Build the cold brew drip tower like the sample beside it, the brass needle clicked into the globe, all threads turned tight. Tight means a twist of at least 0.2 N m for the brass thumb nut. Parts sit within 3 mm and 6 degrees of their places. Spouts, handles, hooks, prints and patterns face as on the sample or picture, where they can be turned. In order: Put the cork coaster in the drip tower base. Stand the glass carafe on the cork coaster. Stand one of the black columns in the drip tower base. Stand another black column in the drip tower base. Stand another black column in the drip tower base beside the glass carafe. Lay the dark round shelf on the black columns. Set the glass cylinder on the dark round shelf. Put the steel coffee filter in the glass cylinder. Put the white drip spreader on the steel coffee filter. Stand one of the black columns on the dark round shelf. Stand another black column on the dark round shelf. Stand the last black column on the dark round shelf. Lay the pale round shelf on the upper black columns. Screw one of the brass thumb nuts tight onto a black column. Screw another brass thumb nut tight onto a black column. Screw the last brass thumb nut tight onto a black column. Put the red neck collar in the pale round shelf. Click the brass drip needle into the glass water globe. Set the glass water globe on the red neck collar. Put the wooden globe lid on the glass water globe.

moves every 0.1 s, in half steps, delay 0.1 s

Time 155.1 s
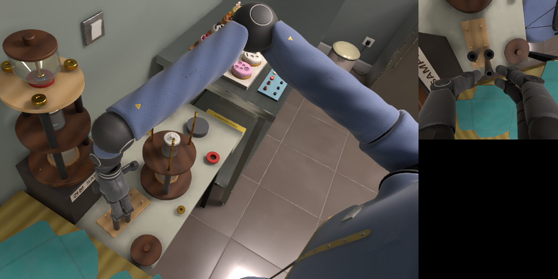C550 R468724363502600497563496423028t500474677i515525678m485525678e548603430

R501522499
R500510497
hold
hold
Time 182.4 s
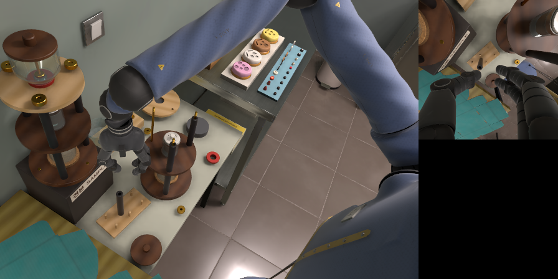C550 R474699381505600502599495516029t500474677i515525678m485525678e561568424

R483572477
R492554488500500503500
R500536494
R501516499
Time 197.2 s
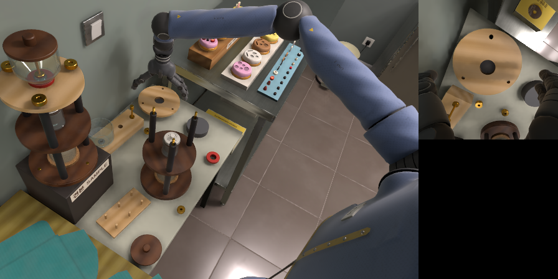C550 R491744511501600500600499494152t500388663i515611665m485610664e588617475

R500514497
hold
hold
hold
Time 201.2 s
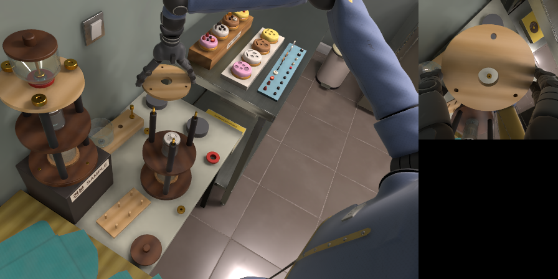C550 R497696480500600502593500537152t500398670i515601671m485601671e605582473

R519418425499488499500e511442475
R519426423499490499500e513452480
R520432418499490499500e511436467
R518442411499484499500e507438463
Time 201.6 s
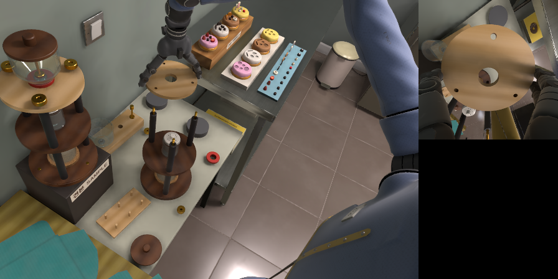C550 R501681466500600502589500545152t500398670i515601671m485601671e608571469

R516450404499476499500t500518508e504456471
R514458404499468499500e500468476
R511466407499464499500e495472476
R508472413499464499500
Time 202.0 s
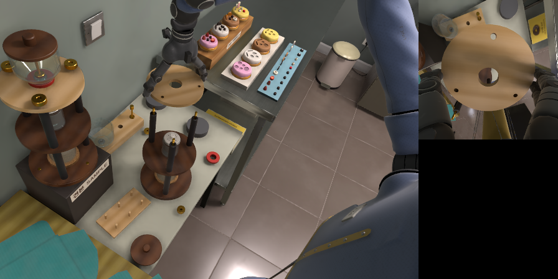C550 R504671446500600502580499560152t500397670i515601671m485601671e611559462

R506476416499464499500
R504482420499464499500
R505488426499466499500
R505506435499470499500
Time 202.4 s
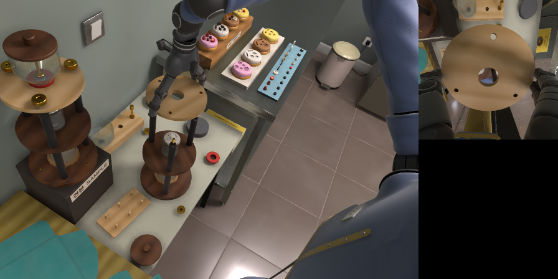C550 R506666426500600502557498582152t500397670i515601671m485601671e608552455

R504524447500474500500
R501532469499484501500
R501530487
R500516497
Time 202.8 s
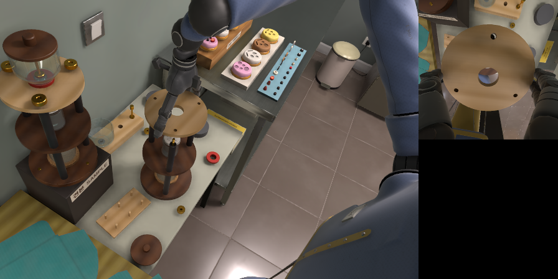C550 R507671417500600502544498590152t500397670i515601671m485601671e606554455

R500502497
R500496494500500500500
hold
hold
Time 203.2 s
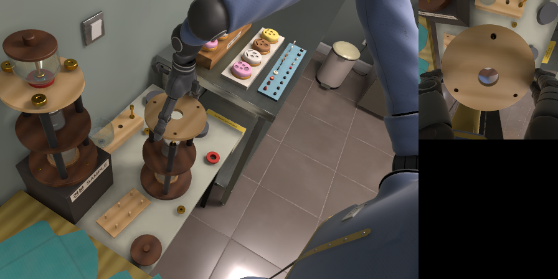C550 R507673417500600501544499590152t500397670i515601671m485601671e605555456

hold
R501504499i500483507
R499512499e493508502
R499516499e492510503
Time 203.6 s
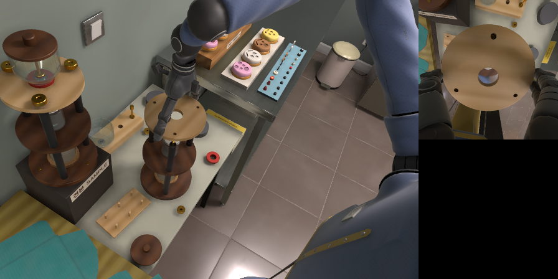C550 R507674417500600501544499590152t500397670i515601671m485601671e605556456

R500516497e492512506
R501516496e493514507
R501514496e493514507
R501508499e496510504
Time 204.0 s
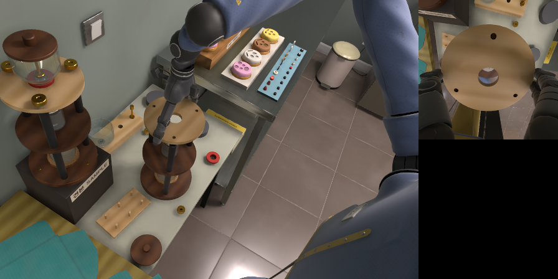C550 R506679417500600501544499590152t500397670i515601671m485601671e603558457

Re497506503
hold
hold
R501504496
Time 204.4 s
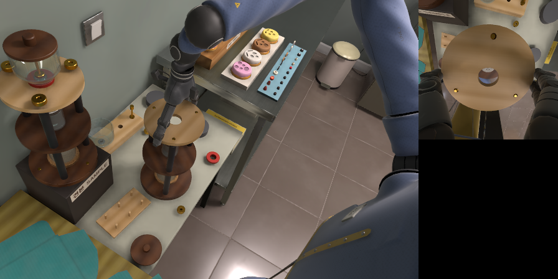C550 R506680417500600501544499590152t500397670i515601671m485601671e603558457

R500510497
R500512497
R500510497t500517507i500482507
R500506497
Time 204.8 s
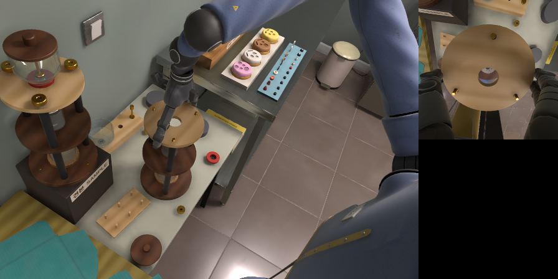C550 R506682417500600501544499590152t500397670i515601671m485601671e602560458

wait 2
Rt500513506i500488505m500490504
Rt500504502i500496502m500497501
Rt500499499i500501499m500501499
Rt500498498i500502498m500502498
Rt500497498i500503498m500503498
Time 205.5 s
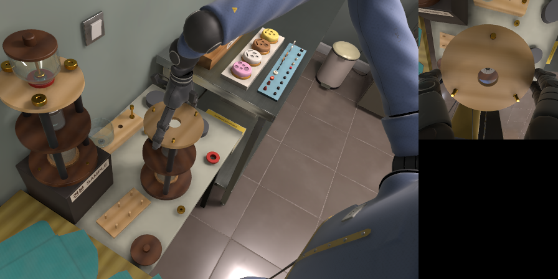C550 R506683417500600501544499590152t500395668i515602670m485602670e602560458

Rt500497498i500503498m500503498
Ri500503498m500503498
Ri500503498m500503498
Rt500499499i500503498m500503498
Rt500499499
Rt500499499
R501494496
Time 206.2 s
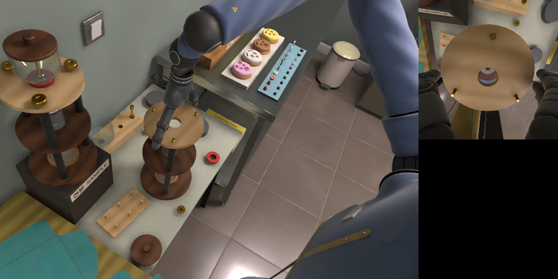C550 R506683417500600501544499590152t500392665i515607667m485607667e602560458

R501480496m500501500
R500466497
R500462497
R501466496
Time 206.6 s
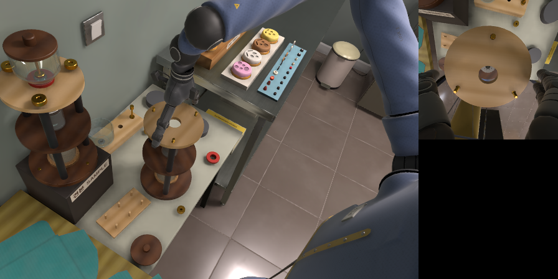C550 R506678417499600501544499590152t500391665i515607667m485608667e604557457

R500480497
hold
hold
hold
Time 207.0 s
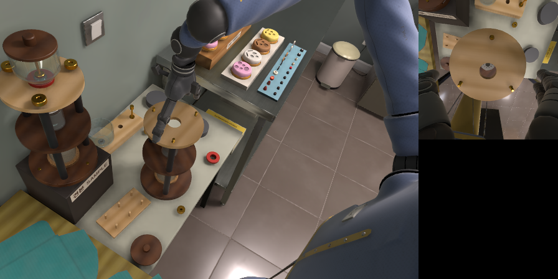C550 R506675417499600501544499590152t500391665i515607667m485608667e604556456

R487496502t500502502i500497502m500495503e491500495
R474496508500502500500t500510508i500489508m500487509e482502490
R458496519499504499500t500511508
R445500531500504500500t500513508i500489507m500489507
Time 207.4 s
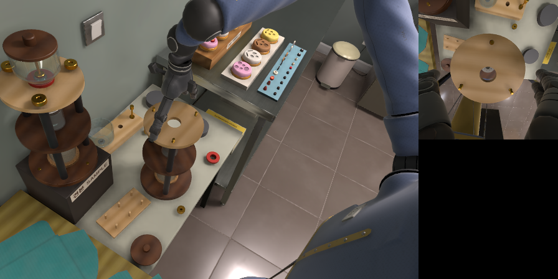C550 R503675419500600501544499590152t500394668i515604669m485603670e602556455

R433506539501504501500t500513505i500488505m500488504
R430512545501506501500t500510503i500489504m500488503
R435522549i500492502m500490501
R442534553501504501500i500487501m500487501
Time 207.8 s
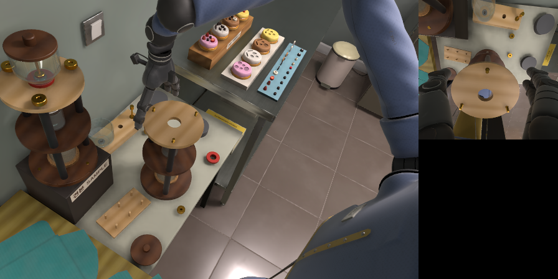C550 R489676428500600501548499588152t500410676i515589677m485587677e593560452

R452546553t500502500i500488500m500487500
R465556554t500508500i500489500m500488500
R477562552501502501500t500511500i500489500m500488500e474544511
R486568549t500511500i500488500m500488500e478548515
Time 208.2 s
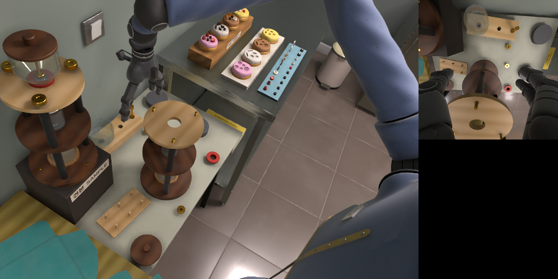C550 R478687440501600500549499587136t500415677i515575678m485572678e584569452

R494574546501504501500t500509500i500489500m500488500e486554522
R498576544500506503500t500509500i500489500m500488500e489556525
R504576541500508503500t500509500i500488500m500488500
R506576538501508501500t500509500i500488500m500488500
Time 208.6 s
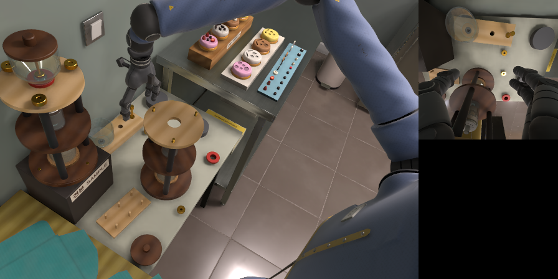C550 R476703451500600500552500585108t500429677i515561678m485557678e581579456

R510578536501508501500t500510500i500488500m500488500e496572534
R510578536501510501500t500511500i500488500m500488500e502586542
R513578536501512501500t500511500i500488500m500488500
R516580533501510501500t500510500i500488500m500488500
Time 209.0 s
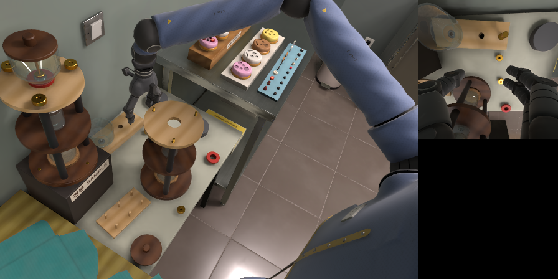C550 R478721460500600500558500582081t500441677i515546678m485543678e581594463

R516578530501510501500t500511500i500488500m500495500
R517576526500510500500t500512500i500495500m500495500
R511570518500506503500t500512500i500494500m500496500
R508562510501504501500t500512500i500497500m500497500
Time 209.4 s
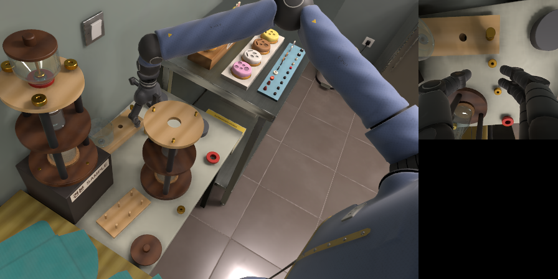C550 R481739468500600500564500577056t500455677i515533678m485533678e581606468

R504544504t500502500
R500528500t500507498i500493498m500494498e496538504
R500512497t500502500i500499500m500499500
Rt500509498i500495499m500495499
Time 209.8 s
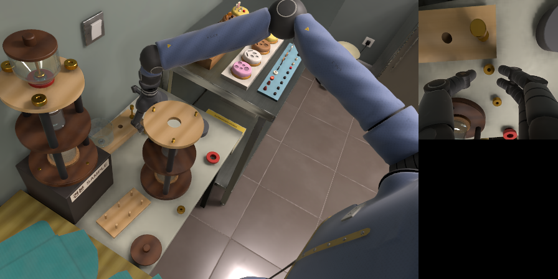C550 R482751470500600500565500576043t500464676i515529678m485529678e581614470

Rt500502501i500503501m500503501
Rt500504499i500498499m500498499
R501500499t500499501i500503501m500503501
R501514499
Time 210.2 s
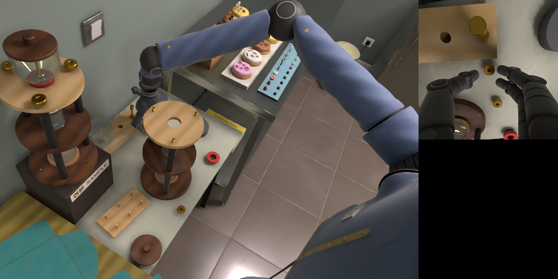C550 R482751470499600500565500576035t500470676i515527678m485527677e581615470

R500528497499500501500
R500532497i500501500
R501528499
R500514497
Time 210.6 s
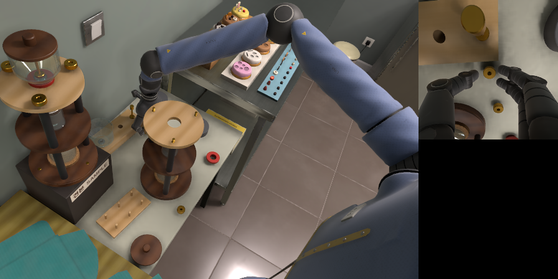C550 R482758470499600499565501576038t500469677i515529678m485529678e580620470

R500502497
hold
hold
Rt500505500i500495500m500495500
hold
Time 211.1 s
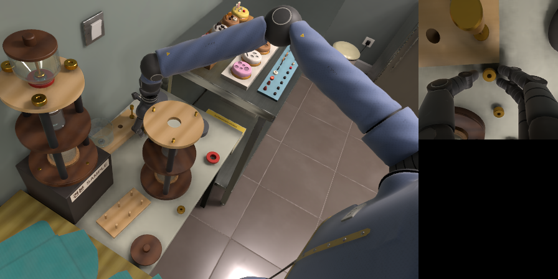C550 R482759470499600499565501576038t500469677i515529678m485529678e580621470

Rt500505500i500495500m500495500
Rt500505500i500495500m500495500
Rt500505500i500495500m500495500
Rt500505500i500495500m500495500
